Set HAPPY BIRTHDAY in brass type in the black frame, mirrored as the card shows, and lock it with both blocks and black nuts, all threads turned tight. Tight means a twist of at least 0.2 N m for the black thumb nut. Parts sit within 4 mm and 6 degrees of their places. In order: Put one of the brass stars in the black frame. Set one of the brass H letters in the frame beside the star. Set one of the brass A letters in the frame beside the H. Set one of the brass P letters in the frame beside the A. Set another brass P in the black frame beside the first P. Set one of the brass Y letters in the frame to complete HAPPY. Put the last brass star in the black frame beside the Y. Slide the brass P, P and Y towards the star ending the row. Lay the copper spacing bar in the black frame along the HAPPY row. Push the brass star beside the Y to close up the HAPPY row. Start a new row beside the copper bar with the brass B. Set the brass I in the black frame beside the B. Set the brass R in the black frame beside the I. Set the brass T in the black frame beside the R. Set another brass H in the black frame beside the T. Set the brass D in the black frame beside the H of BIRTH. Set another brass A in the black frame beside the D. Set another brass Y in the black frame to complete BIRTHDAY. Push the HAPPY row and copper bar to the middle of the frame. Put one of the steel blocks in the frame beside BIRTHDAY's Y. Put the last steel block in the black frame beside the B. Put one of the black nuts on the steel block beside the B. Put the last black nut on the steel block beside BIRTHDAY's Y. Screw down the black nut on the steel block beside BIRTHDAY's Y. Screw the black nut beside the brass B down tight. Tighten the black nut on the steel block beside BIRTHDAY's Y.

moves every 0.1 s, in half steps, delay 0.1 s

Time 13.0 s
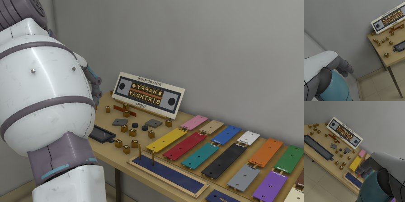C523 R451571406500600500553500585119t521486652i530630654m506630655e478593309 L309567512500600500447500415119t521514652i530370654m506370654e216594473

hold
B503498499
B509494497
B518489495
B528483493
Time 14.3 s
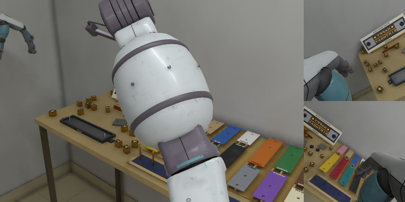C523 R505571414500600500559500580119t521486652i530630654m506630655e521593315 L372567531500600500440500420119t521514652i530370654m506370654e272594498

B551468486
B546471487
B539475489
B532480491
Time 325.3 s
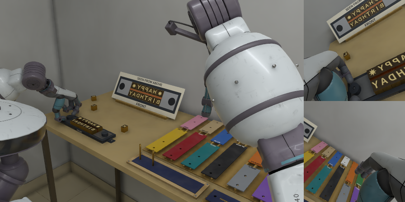C523 R543571416500600500564500577119t521486652i530630654m506630655e556593317 L411639532501600502454502411018t524469633i525415635m509446593e289622503

hold
hold
hold
Lt500499500i500501500
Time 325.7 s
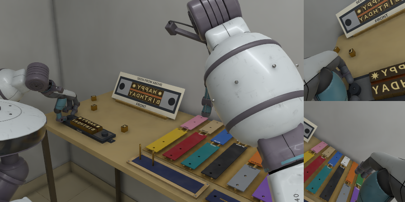C523 R543571417500600500564500577119t521486652i530630654m506630655e556593317 L411639532501600502461502408018t524469633i526415635m509446593e290623504

Lt500495500i500505500
hold
Li500504500
Lt500498500i500504500
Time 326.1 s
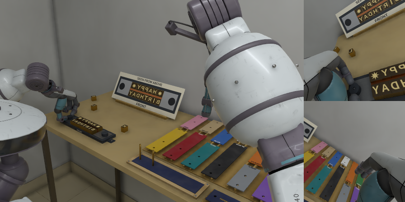C523 R543571417500600500564500577119t521486652i530630654m506630655e556593317 L411639532501600502461502408011t524465633i526420635m509446593e290623504

Lt500503500i500504501
L500502500i500504501
Lt500501500i500499500
Lt501493498i501504498m500500498
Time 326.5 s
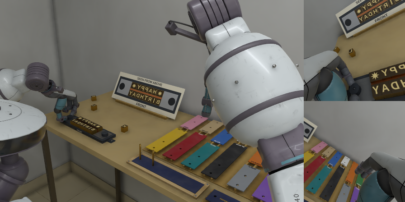C523 R543571417500600500564500577119t521486652i530630654m506630655e556593317 L411639532501600502461502408012t524467633i526423635m509446593e290623504

Lt501486496i502510495m500501496
Lt502483493i503516492
L500502500m500500496
L500504500t501487495i502513494m500500496
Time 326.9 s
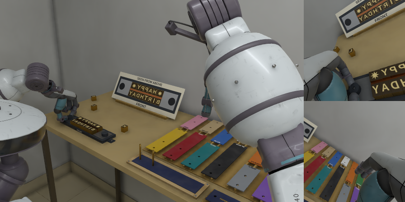C523 R543571417500600500564500577119t521486652i530630654m506630655e556593317 L411640532501600502461502408007t524463633i527424634m509446589e290623504

Lm500500496
Lt502486494i503515493m500500496
Lt502484493i503516492m500500496
L502504501502502501500m500500496
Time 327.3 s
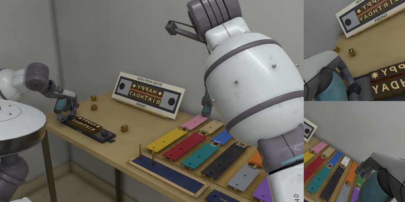C523 R543571416500600500564500577119t521486652i530630654m506630655e556593317 L411639532501600502461502408007t524462633i527424635m509446583e290623504

L502504501500512500500m500500497
L501504503500524500500m500499497
L501504503500532500500
L501504503500534500500
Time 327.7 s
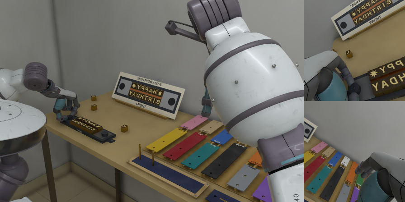C523 R543571416500600500564500577119t521486652i530630654m506630655e556593317 L411639532501600502448502415007t524462633i527424635m509445579e286623501

L501504503500534500500
L502504501501534498500
L504504502501534498500
L504504500500534500500
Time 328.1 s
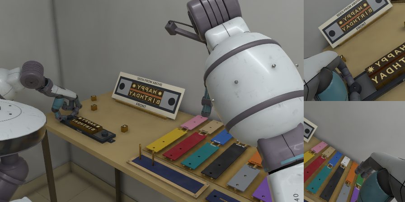C523 R543571417500600500564500577119t521486652i530630654m506630655e556593317 L411639533502600502429503430007t527462633i526424635m509445579e282623498

L505504498500534500500
L505504498498534499500
L506504496498534499500
L507504494499534502500
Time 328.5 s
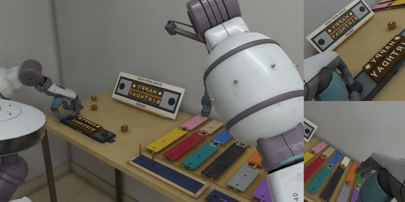C523 R543571417500600500564500577119t521486652i530630654m506630655e556593317 L411640534503600501414503448006t527461632i527425635m509445579e281623496

L508504493499524502500
hold
hold
L501498498500500500500t498486493m500499500
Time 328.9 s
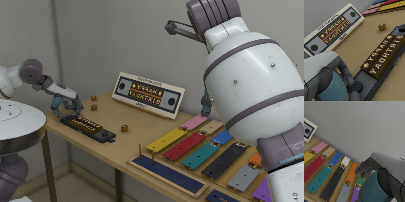C523 R543571417500600500564500577119t521486652i530630654m506630655e556593317 L411640534503600501410503456006t527461633i527425635m509445579e281623497

Lt499485493
Lt500483492i504518491
hold
L504500495
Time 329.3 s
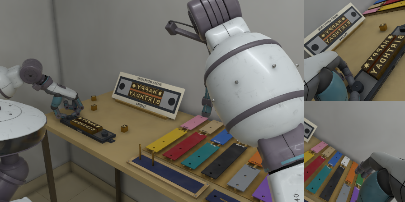C523 R543571417500600500564500577119t521486652i530630654m506630655e556593317 L411639535503600501411503455003t525458632i530425636m509444579e281623496

Lt502487494
hold
Lt502489494
Lt501495498i498508496
Lt500501500i500500499
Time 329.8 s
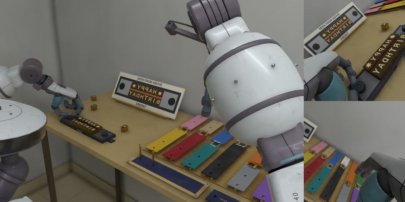C523 R543571417500600500564500577119t521486652i530630654m506630655e556593317 L411639536503600501411503455001t524457632i533426636m509444579e281623497

Li500499500
Lt501502500i501499500
Lt501502500i501499500
Lt500503500i500497500m500501502
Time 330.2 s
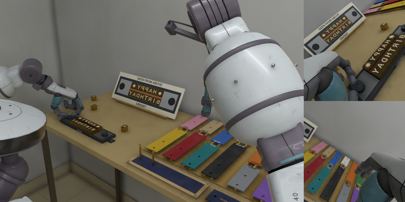C523 R543571417500600500564500577119t521486652i530630654m506630655e556593317 L411639536503600501411503455003t524458632i532424636m509444579e281623497

Lt500506501i500493500m500501505
Lt500510501i498488500m500500507
Lt500508501i495489500m500500507
Li495496500m500500507
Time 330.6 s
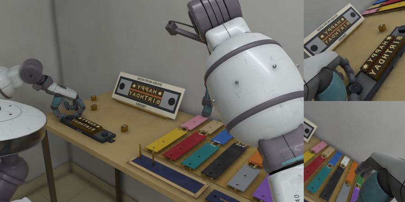C523 R543571416500600500564500577119t521486652i530630654m506630655e556593317 L412639534503600501410503456018t524467633i530413636m509445586e281623497

Li497501500m500501506
Li498503500
Li498502500
Li498502499m500500501
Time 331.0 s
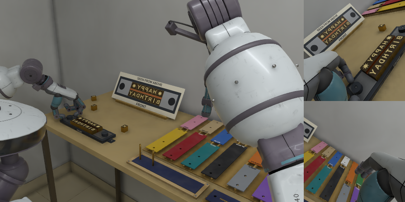C523 R543571417500600500564500577119t521486652i530630654m506630655e556593317 L412639534503600501410503456018t524469633i526415635m509446592e281623497

Li498501500
Li499500500
hold
L503502493501486503500
L508504482501466503500
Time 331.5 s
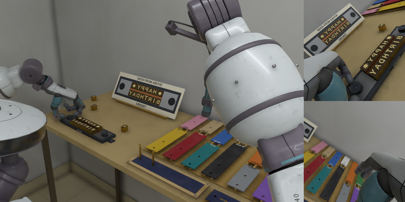C523 R543571417500600500564500577119t521486652i530630654m506630655e556593317 L412639534502600501412502453017t524469633i525415635m509446593e281623497

L507504481501442503500i500499500
L501504489501422503500
L498504495501428503500
L499506497502448501500i499499502
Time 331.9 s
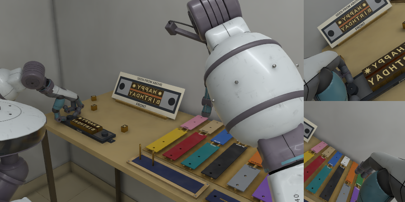C523 R543571416500600500564500577119t521486652i530630654m506630655e556593317 L412640531501600502444502417017t524468633i526415634m509446593e287624502

L500506500502470501500
hold
Lt500501501i499498502
Lt501501501i499497502
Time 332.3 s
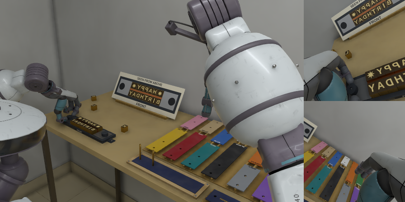C523 R543571416500600500564500577119t521486652i530630654m506630655e556593317 L412639531501600503455503411017t524469633i526416635m509446593e290624504

Lt501500501i500499502
L499506502t500496501i500503501
L499504502t500495500i500504500
Li500505500
L500504500499500502500t500497500i500505501
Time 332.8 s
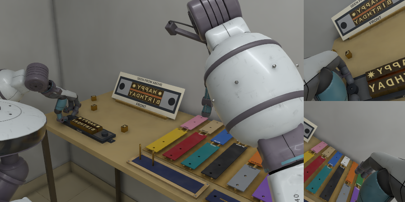C523 R543571417500600500564500577119t521486652i530630654m506630655e556593317 L412639531501600503455503411011t524464633i526420635m509446593e290624504

Li500499500
Lt500501500
Lt501498498i501505498m500500499
Lt501492496i502512496m500500496
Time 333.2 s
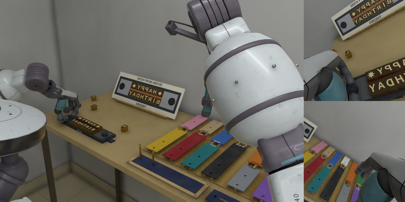C523 R543571417500600500564500577119t521486652i530630654m506630655e556593317 L412639531500600502455502411010t524463633i526419635m509446593e290624504

L500504500t502485494i503517493
Lt501486494i503516493m500500496
Lt501484494i503516493m500500496
L499504497m500500496
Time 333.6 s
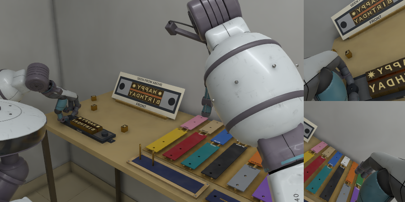C523 R543571417500600500564500577119t521486652i530630654m506630655e556593317 L412640531500600502455502410007t525462632i526422634m509446588e290624504

Lm500500496
Lm500500496
L498504504500512500500
L494504508498526499500m500500497
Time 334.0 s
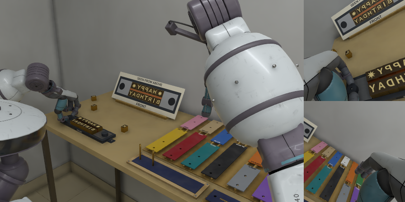C523 R543571416500600500564500577119t521486652i530630654m506630655e556593317 L412640531500600502453502412007t525462632i526422634m509446582e289624504

L494506508498534499500
L496504509500536500500m500499498
L498504508500538500500
L499504506498538499500
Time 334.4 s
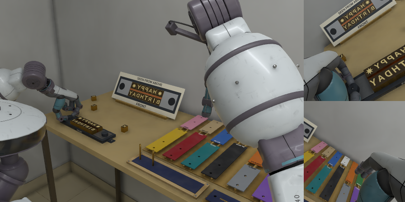C523 R543571416500600500564500577119t521486652i530630654m506630655e556593317 L412640532500600502432501427008t529462633i526422634m509445579e285624500

L499506506498538499500
L500504504498540499500
L501504503500540500500
L502504501500538500500
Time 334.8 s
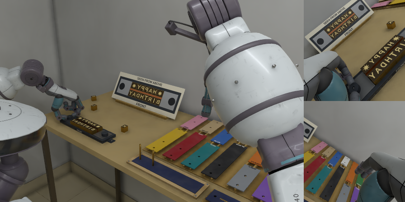C523 R543571417500600500564500577119t521486652i530630654m506630655e556593317 L412640533501600501414501448007t527462633i526423634m509445579e282624498

L502504501498528499500
hold
L502504501500504500500
hold
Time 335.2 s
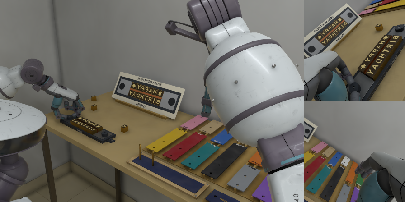C523 R543571416500600500564500577119t521486652i530630654m506630655e556593317 L412640533501600501409502459007t528462633i526423634m509445579e282624498

hold
L502504501500508500500t497485493m500499499
L502504501500518500500
L502504501500524500500
L504504502500526500500
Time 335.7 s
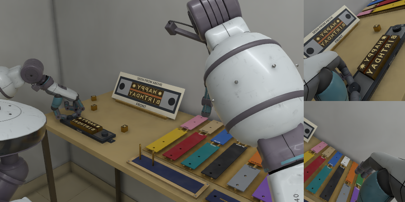C523 R543571416500600500564500577119t521486652i530630654m506630655e556593317 L412640533501600501406502466008t528461633i526423634m509444579e282624498

L502504501500518500500
hold
L503504499499504502500
Lt495485493i503516492
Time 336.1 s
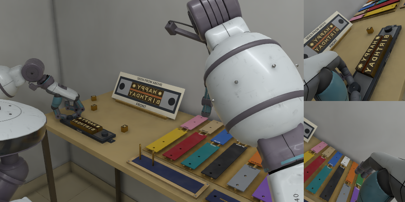C523 R543571416500600500564500577119t521486652i530630654m506630655e556593317 L412640533502600501403502474008t529462633i526423634m509444578e283624498

L500500500500500500500
hold
hold
hold
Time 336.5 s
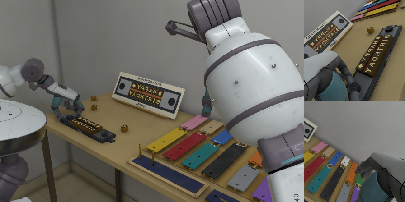C523 R543571416500600500564500577119t521486652i530630654m506630655e556593317 L412640533502600502404502473008t528461633i526423635m509444578e282624498

hold
Lt500493497i502509497
Lt502500500i500500501
Lt502501500i500499500
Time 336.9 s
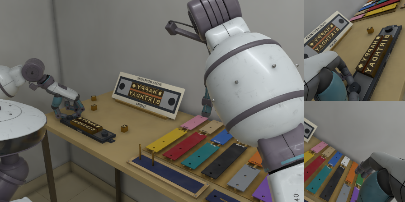C523 R543571417500600500564500577119t521486652i530630654m506630655e556593317 L412640533502600501404502474007t524461633i527423635m509444578e283624498

L501502498t502501500
Lt501501500i500499500
Lt501501500i500499500
Lt501505501i499494500m500500501
Lt500508501i499492500m500501506
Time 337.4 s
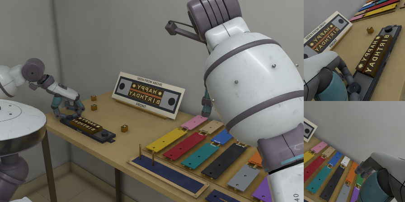C523 R543571417500600500564500577119t521486652i530630654m506630655e556593317 L412640533502600501403502474011t526464633i526421634m509444578e283624498

Lt499508502i499492501m500500507
Lt498506500i499494501m500500507
Lt497503500m500500507
Lt499499499i500499500m500501507
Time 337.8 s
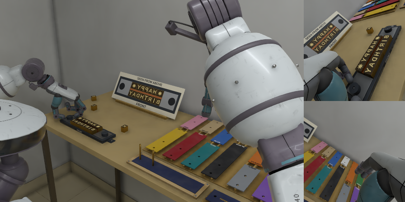C523 R543571416500600500564500577119t521486652i530630654m506630655e556593317 L412639533502600501403502474023t525472634i525413635m509444587e283624498

Lt500493498i501505499m500501503
Lt501487497i501511497m500501497
Lt501484495i502515495
Lt501490497i502509497m500500496
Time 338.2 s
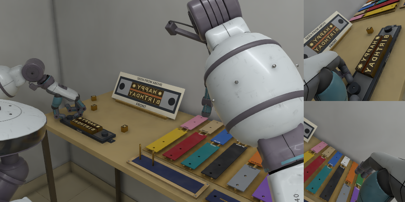C523 R543571417500600500564500577119t521486652i530630654m506630655e556593317 L412640533502600501403502474013t524465632i526418633m509446590e283624498

L500496500t499509502i498491503m500500505
L502486501500504500500t500515502i498485503
L503474499t500518503i497480504
L500468500t497513508i497488507
